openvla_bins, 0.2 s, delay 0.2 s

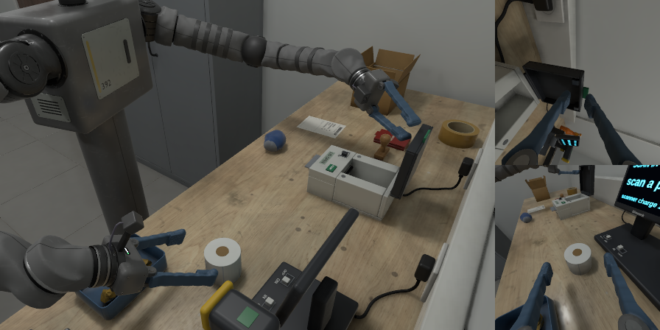R -105 174 666, 71 10 69, 59 46 -67, 108. L 369 -86 807, 40 73 -55, 11 -64 -76, 30. Camera 617, -1 -82 -58

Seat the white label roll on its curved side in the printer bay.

142 136 146 128 129 129 206 133 132 124 128 128 128 50
